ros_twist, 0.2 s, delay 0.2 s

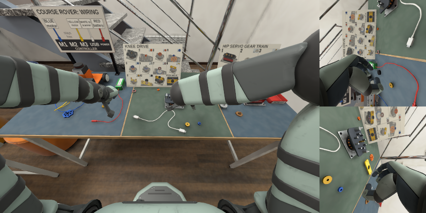R 488 -166 153, -3 -48 -88, 100 -7 1, 13, tips 14 21 91, 14 58 92, 5 36 62, -9 34 55. L 504 243 163, 21 44 -87, -90 44 0, 14, tips 14 -21 90, 14 -58 91, 5 -37 62, -9 -34 55. Base. Head 0 49. Camera 131 1 546, 66 0 -75, 0 -100 0

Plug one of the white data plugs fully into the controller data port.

right_twist: {linear: {x: -0.099, y: 0.060, z: -0.169}, angular: {x: -0.01, y: 0.00, z: -0.29}}
right_gripper: {position: 0.014}
right_thumb: {thumb_x: 0.000, thumb_y: 0.000, thumb_z: 0.000}
right_index: {index_x: 0.000, index_y: 0.000, index_z: 0.000}
right_middle: {middle_x: 0.000, middle_y: 0.000, middle_z: 0.000}
right_ring: {ring_x: 0.000, ring_y: 0.000, ring_z: 0.000}
left_twist: {linear: {x: 0.026, y: -0.168, z: -0.139}, angular: {x: 0.05, y: -0.03, z: 0.07}}
left_gripper: {position: 0.014}
left_thumb: {thumb_x: 0.000, thumb_y: 0.000, thumb_z: 0.000}
left_index: {index_x: 0.000, index_y: 0.000, index_z: 0.000}
left_middle: {middle_x: 0.000, middle_y: 0.000, middle_z: 0.000}
left_ring: {ring_x: 0.000, ring_y: 0.000, ring_z: 0.000}
cmd_vel: {linear: {x: 0.000, y: 0.000}, angular: {z: 0.00}}
head: {pan: 0.00, tilt: 0.00}
